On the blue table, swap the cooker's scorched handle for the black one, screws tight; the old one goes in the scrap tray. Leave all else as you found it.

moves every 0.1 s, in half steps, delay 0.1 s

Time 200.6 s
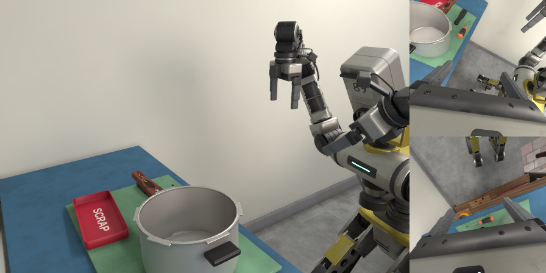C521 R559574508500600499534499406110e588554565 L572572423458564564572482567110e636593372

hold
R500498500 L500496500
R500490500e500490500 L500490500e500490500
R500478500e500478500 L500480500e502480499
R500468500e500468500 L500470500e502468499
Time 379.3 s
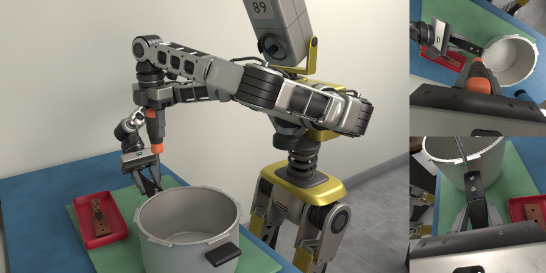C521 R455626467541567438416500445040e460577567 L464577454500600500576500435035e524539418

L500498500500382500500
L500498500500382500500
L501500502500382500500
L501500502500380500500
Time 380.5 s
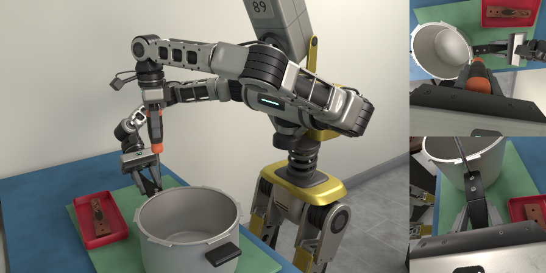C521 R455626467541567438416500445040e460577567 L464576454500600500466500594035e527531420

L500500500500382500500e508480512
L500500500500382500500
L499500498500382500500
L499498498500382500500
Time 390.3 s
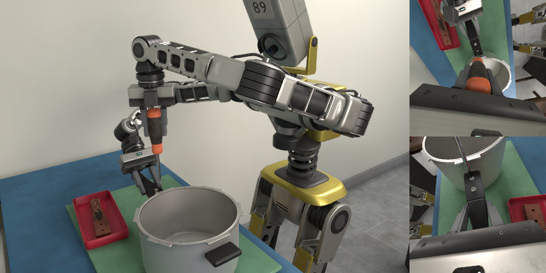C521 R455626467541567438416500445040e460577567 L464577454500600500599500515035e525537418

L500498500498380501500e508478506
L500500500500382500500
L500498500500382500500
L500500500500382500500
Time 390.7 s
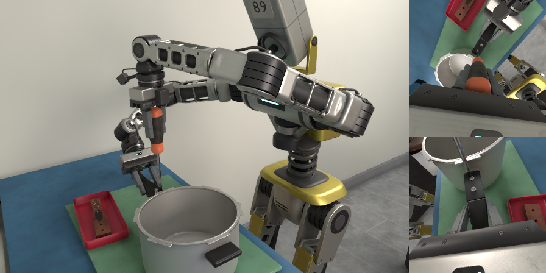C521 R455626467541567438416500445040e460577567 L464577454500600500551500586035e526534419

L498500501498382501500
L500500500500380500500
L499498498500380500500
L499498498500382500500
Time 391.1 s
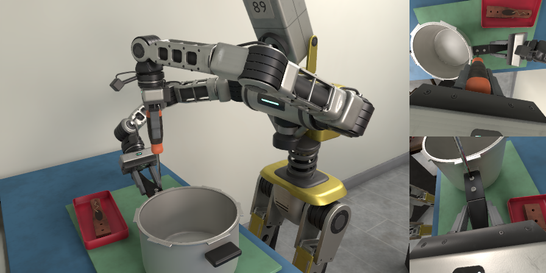C521 R455626467541567438416500445040e460577567 L464577454500600500466500594035e527531420

L498500501500382500500e508480512
L500500500500382500500
L500498500500382500500
L502498499500382500500
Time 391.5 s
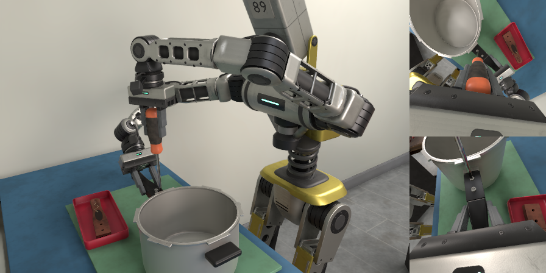C521 R455626467541567438416500445040e460577567 L464577454500600500406500534035e529527423

L499498498500380500500
L499500498500380500500
L500500500500390500500
L502506499500430500500
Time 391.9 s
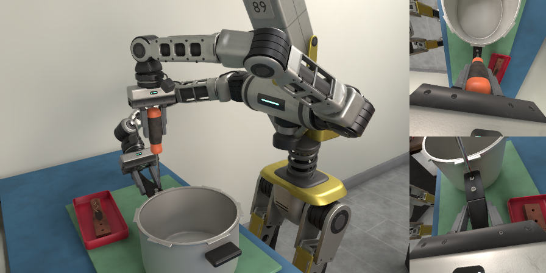C521 R455626467541567438416500445040e460577567 L464577454500600500414500449035e530524425

L502512499500482500500
L500510500500544500500
L498504501500594500500
L498504501500616500500
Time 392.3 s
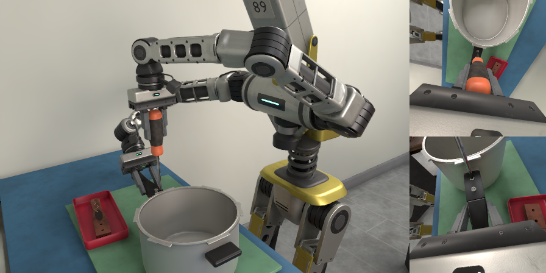C521 R455626467541567438416500445040e460577567 L464578454500600500412500452035e530523425

L498504501502620499500
L500504500502620499500e495516489
L501504502502620499500
L501504502500622500500
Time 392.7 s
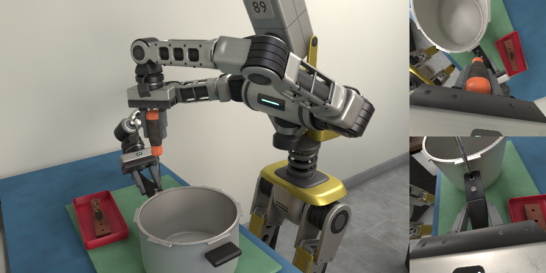C521 R455626467541567438416500445040e460577567 L464578454500600500407501536035e529527423

L501504502502622499500
L500504500502620499500
L500504500502620499500
L502504499502622499500
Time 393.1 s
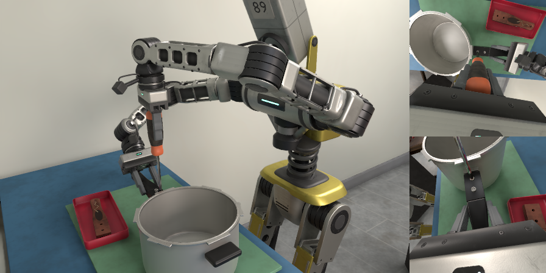C521 R455626467541567438416500445040e460577567 L464578454500600499468501595035e527531421

L502504499502622499500
L502504499502620499500
L500504500500620500500
L500504500500622500500
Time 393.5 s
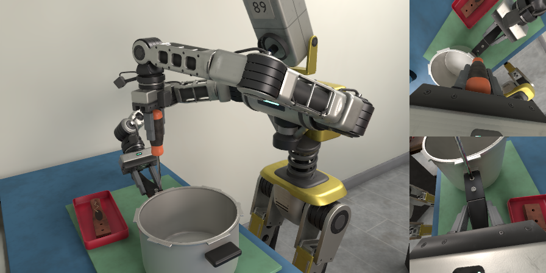C521 R455626467541567438416500445040e460577567 L464578454500600500553501585035e526534419

L500504500500622500500e496510495
L499504498502620499500
L499504498502620499500
L499504498500620500500
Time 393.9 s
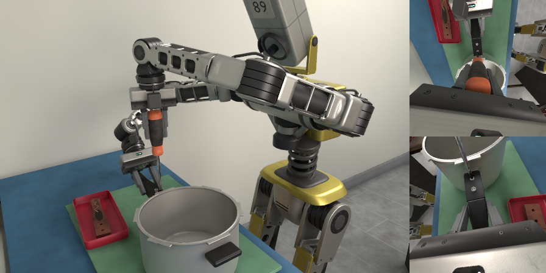C521 R455626467541567438416500445040e460577567 L464578454500600500599500513035e525537418

L500504500500620500500
L499504498500622500500
L499504498500614500500
L499504498500572500500
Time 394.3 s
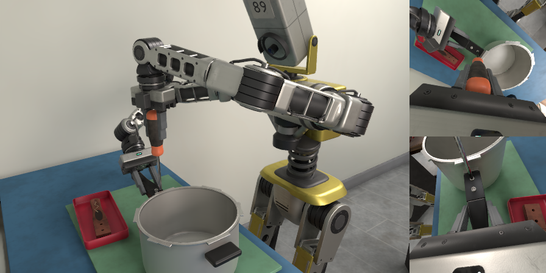C521 R455626467541567438416500445040e460577567 L465578454500600500573500432035e524540417

L500504500500528500500
hold
hold
L499496498
L499490498500492500500
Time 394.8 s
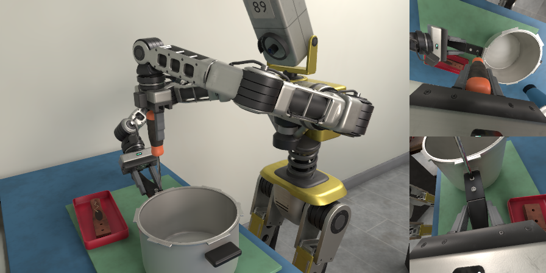C521 R455626467541567438416500445040e460577567 L465578454500600500557500418035e524541417

L500490500500452500500
L501494502500408500500
L501498502500386500500
L500498500500382500500e505482505
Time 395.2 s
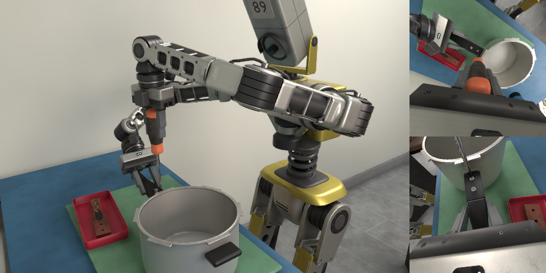C521 R455626467541567438416500445040e460577567 L464577454500600500582500443035e524539417

L500500500500382500500
L500500500501382502500
L500498500501380502500
L500498500500380500500
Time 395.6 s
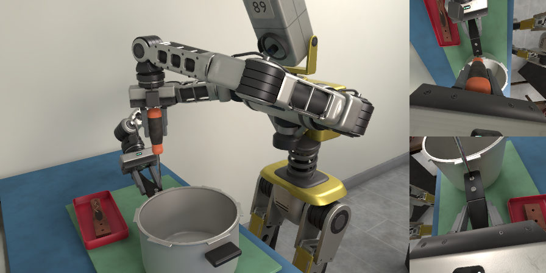C521 R455626467541567438416500445040e460577567 L464577454500600500597500526035e525536418

L501500502500382500500
L500500500500382500500
L498498501500382500500
L498498501500380500500e505480511
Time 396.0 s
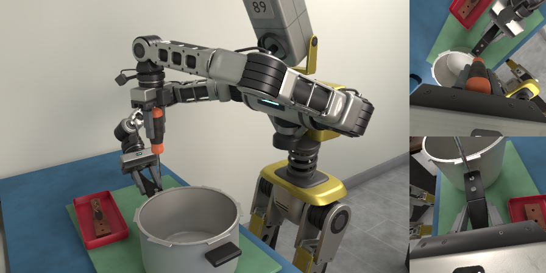C521 R455626467541567438416500445040e460577567 L464577454500600500541500591035e526534419

L500498500500380500500
L500500500500382500500
L500500500500382500500
L500500500500382500500
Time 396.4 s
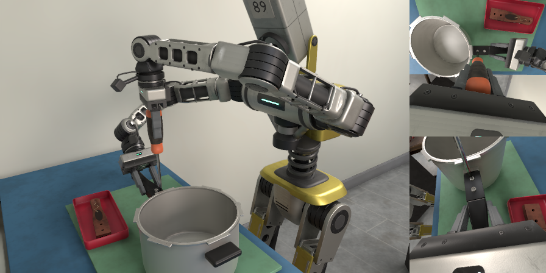C521 R455626467541567438416500445040e460577567 L464577454500600500456500590035e527530421

L500498500500382500500
L499500498500382500500
L499498498500380500500e509478516
L500498500500380500500
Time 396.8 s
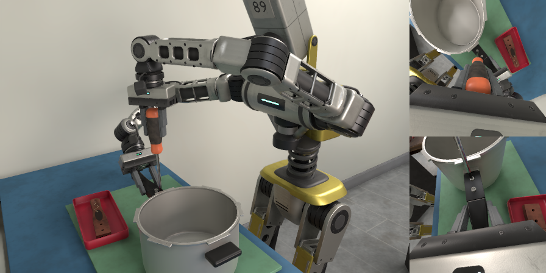C521 R455626467541567438416500445040e460577567 L464577454500600500403500524035e529527423

L500498500500382500500
L502500499500390500500
L502508499500430500500
L500512500500482500500
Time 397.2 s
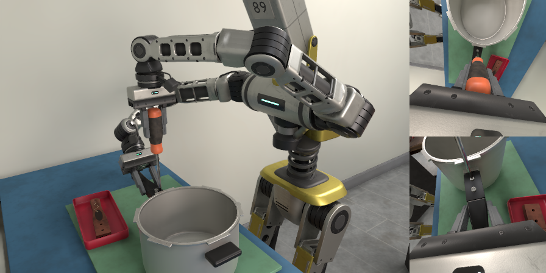C521 R455626467541567438416500445040e460577567 L464577454500600500419500442035e531523426

L499510498500544500500
L498504501502594499500
L498504501500616500500
L499504502500620500500
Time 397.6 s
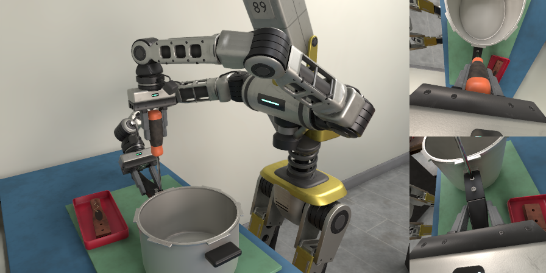C521 R455626467541567438416500445040e460577567 L464578454500600500408500461035e530524425

L501504502502620499500
L500504500502620499500
L500504500502622499500
L500504500502622499500
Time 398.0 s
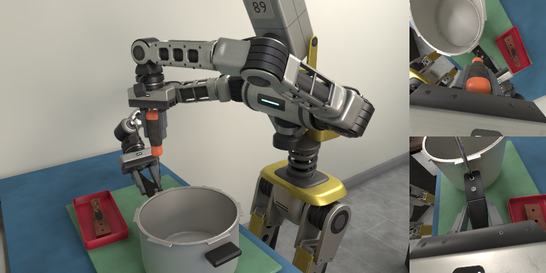C521 R455626467541567438416500445040e460577567 L464579454501600499411501546035e528528422

L501504502502620499500e497512490
L502504501502620499500
L502504501502622499500
L502504499502622499500
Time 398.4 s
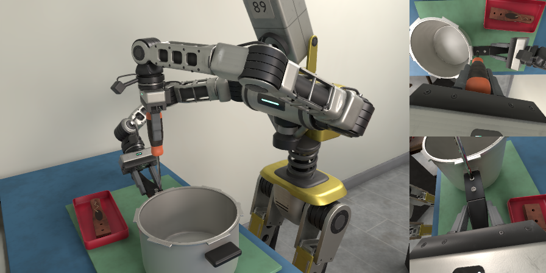C521 R455626467541567438416500445040e460577567 L464579454500600499479501598035e527531420

L500504500502620499500
L500504500502620499500
L500504500500620500500
L502504499500622500500
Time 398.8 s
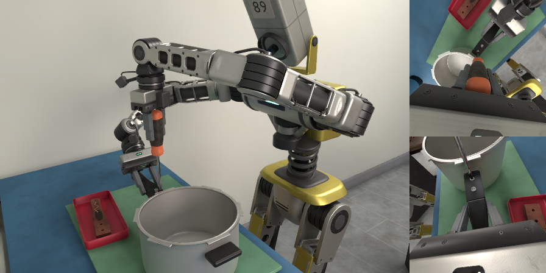C521 R455626467541567438416500445040e460577567 L464579454500600499562501579035e526535419

L501504498502622499500
L499504498502620499500
L499504498500620500500
L500504500500620500500
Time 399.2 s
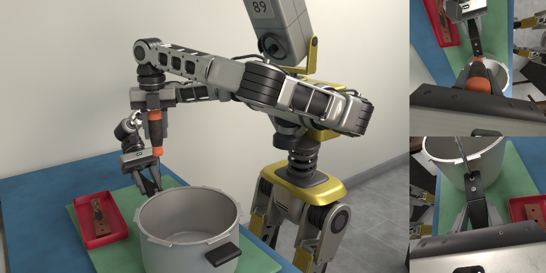C521 R455626467541567438416500445040e460577567 L465579454499600500600501502035e525538417

L499504498500622500500
L498504499500614500500
L498504499500572500500
hold
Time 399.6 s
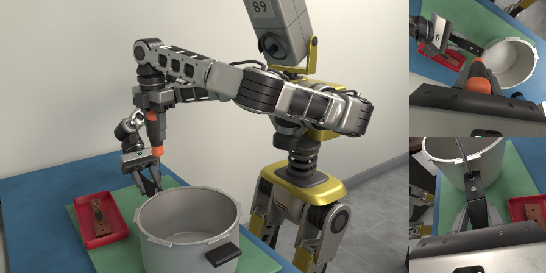C521 R455626467541567438416500445040e460576567 L465579454500600500567500425035e524541417

L500504500500506500500
hold
hold
L500496500
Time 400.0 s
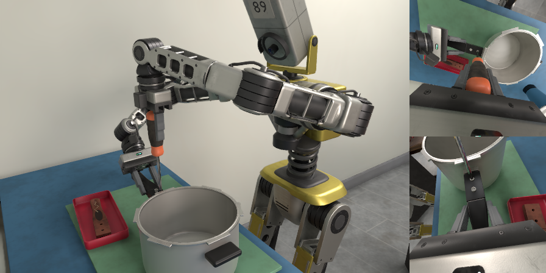C521 R455626467541567438416500445040e460576567 L465579454500600500557500418035e524541417

L500490500500492500500
L500490500500452500500e505484505
L500494500500408500500
L500498500500386500500
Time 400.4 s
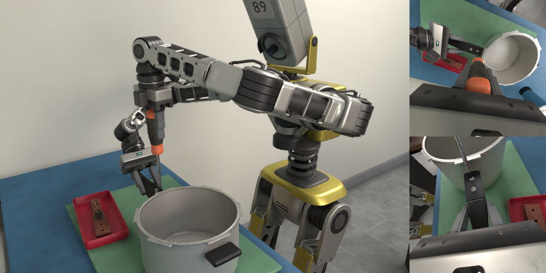C521 R455626467541567438416500445040e460577567 L465577454500600500569500427035e524540417

L500498500500382500500
L500498500500382500500
L500500500501380502500
L501500502501380502500
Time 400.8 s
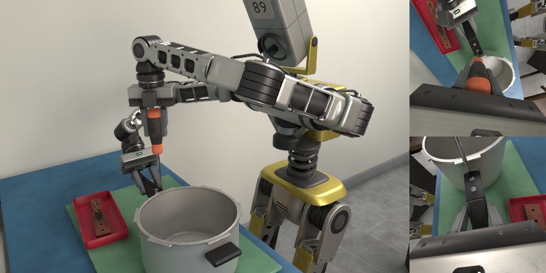C521 R455626467541567438416500445040e460577567 L464577454500600500600500504035e525537418

L500498500500382500500
L498500501500382500500
L498500501500382500500e507480509
L500498500500382500500
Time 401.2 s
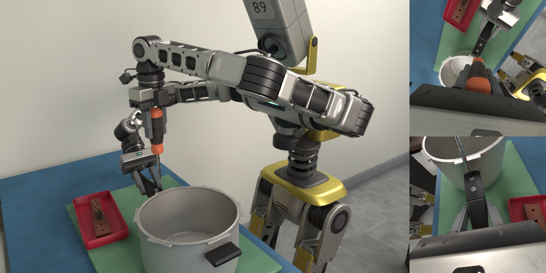C521 R455626467541567438416500445040e460577567 L464577454500600500560500580035e526535419

L500498500500380500500
L500500500500380500500
L498500501500382500500
L500498500500382500500
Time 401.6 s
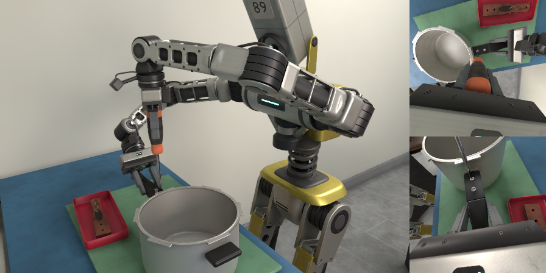C521 R455626467541567438416500445040e460577567 L464577454500600500476500597035e527531420

L500498500500382500500
L500500500500382500500
L499500498500382500500
L499500498500382500500e508478514
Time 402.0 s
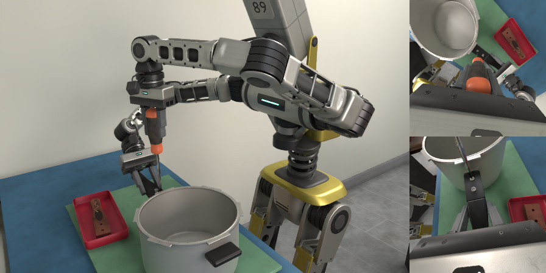C521 R455626467541567438416500445040e460577567 L464577454500600500410500544035e528528422

L500498500500380500500
L500498500500380500500
L502500499500390500500
L502508499500430500500
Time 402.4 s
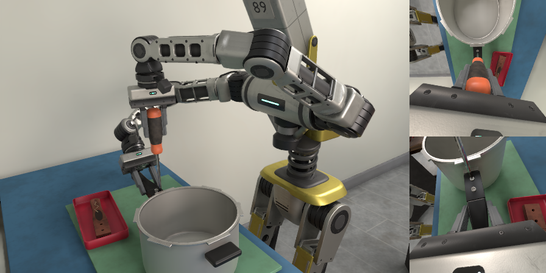C521 R455626467541567438416500445040e460577567 L464577454500600500409500459035e530524425

L500512500500482500500
L498508499500542500500
L498504501502586499500
L500504500502606499500
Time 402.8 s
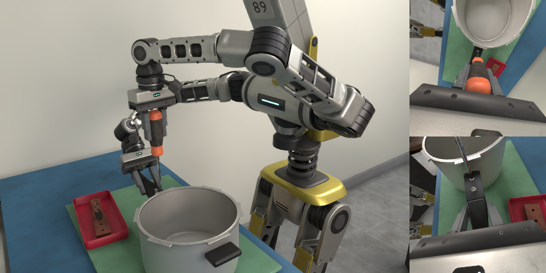C521 R455626467541567438416500445040e460577567 L464579454500600500418500443035e530523425

L501504502500612500500
L501504502500612500500
L500504500502612499500
L500504500502612499500
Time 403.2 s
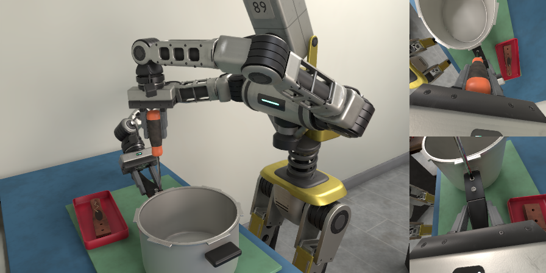C521 R455626467540567438416500446040e460577567 L464579454500600499402500519035e529527423

L500504500502612499500
L501504502502612499500e495512491
L501504502502612499500
L501504502500612500500
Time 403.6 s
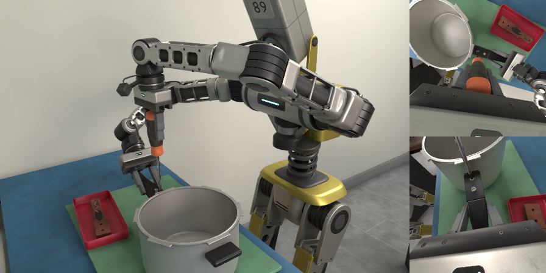C521 R455626467540567438416500445040e460576567 L464579454500600500446500584035e527530421

L501504502502612499500
L500504500502614499500
L500504500502614499500
L502504499502612499500
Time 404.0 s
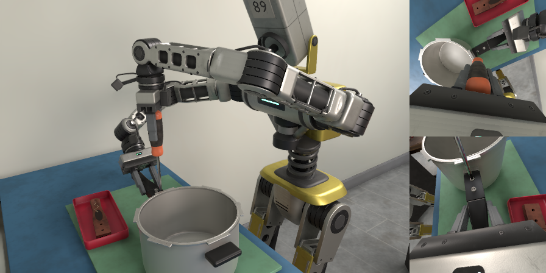C521 R455626467540567438416500446040e460576567 L464579454500600499525501597035e526534419

L502504499502612499500
L500504500500612500500
L500504500500612500500
L500504500500612500500
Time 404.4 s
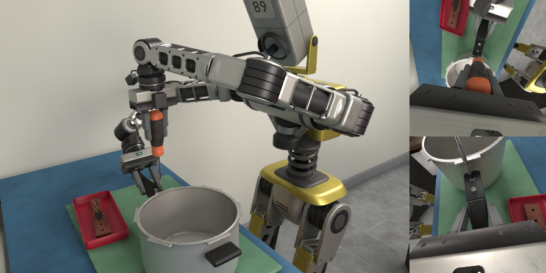C521 R455626467540567438416500446040e460576567 L465579454499600499588501548035e525537418

L499504498502604499500
L499504498502566499500
L500504500500526500500
hold
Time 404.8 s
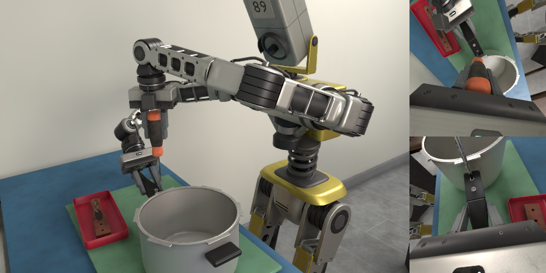C521 R455626467540567438416500446040e460576567 L465579454499600500598501482035e525539417

hold
L498504501500548500500
L498504499500596500500
L498504499500614500500
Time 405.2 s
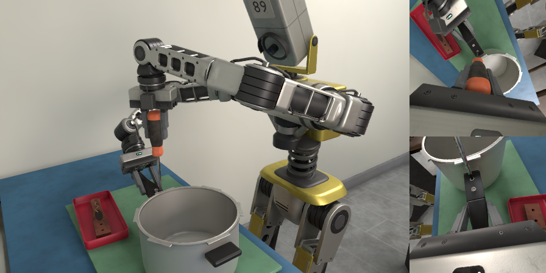C521 R455626467540567438416500446040e460576567 L465579454499600500595501468035e525540417

L498504499500608500500
L500504500500570500500
L500504500500530500500
hold
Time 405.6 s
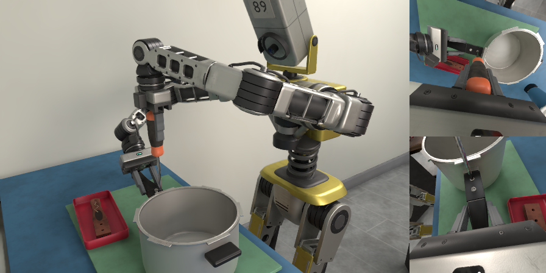C521 R455626467540567438416500446040e460576567 L464579454500600500554500416035e524542417

hold
L500490500500496500500
L498480501500482500500e505482509
L497480503500444500500
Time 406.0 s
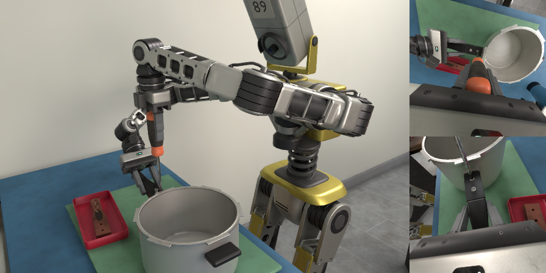C521 R455626467540567438416500446040e460576567 L465578454500600500553500415035e524541417

L496492507500406500500
L494498510500388500500
L494500510500386500500
L494500510500386500500
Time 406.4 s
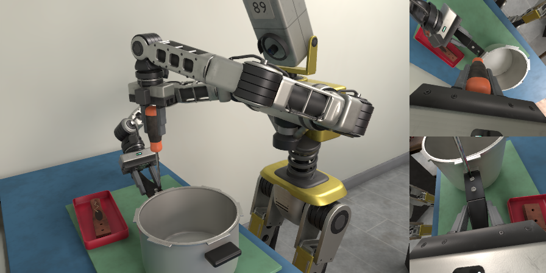C521 R455626467540567438416500446040e460577567 L464576455500600500591500459035e524538420

L494500510500386500500
L494498510500386500500
L494498508500386500500
L494500508500384500500
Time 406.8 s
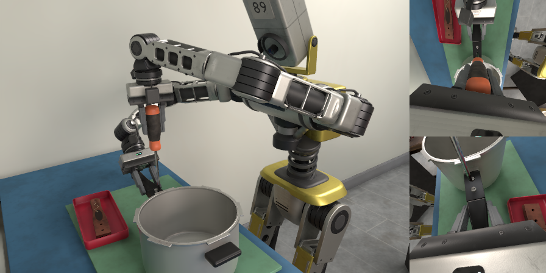C521 R455626467540567438416500446040e460577567 L462576457500600500591500541035e524536422

L494500508498384501500
L494498510498386501500e503482518
L494498510501386502500
L494500508501386502500
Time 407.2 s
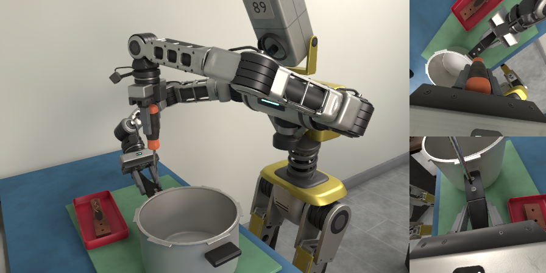C521 R455626467540567438416500446040e460577567 L461576459500600499529500596035e524534426

L494502508500394500500
L495502505499432498500
L498502501500474500500
L500508500
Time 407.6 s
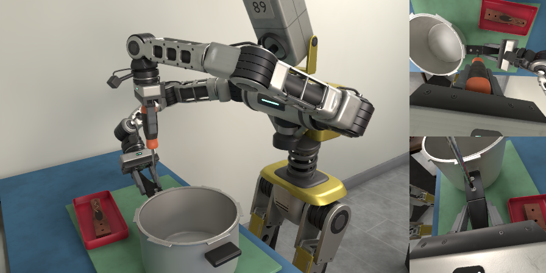C521 R455626467540567438416500446040e460576567 L460576461500600500460500591035e523532429

L500512500500508500500
L500508500500548500500
L502506499500592500500
L502506499500614500500
